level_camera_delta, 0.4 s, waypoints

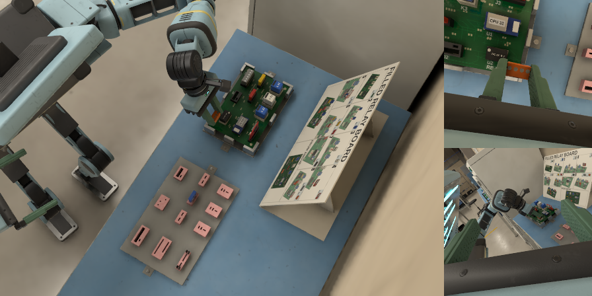R -375 1189 438, 81 7 58, 54 30 -79, 110. L -16 1501 735, 34 92 -20, -50 0 -86, 29. Base. Camera 1591, 0 92 39, 100 0 0

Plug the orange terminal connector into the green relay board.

L548498571500500500491 B500500500
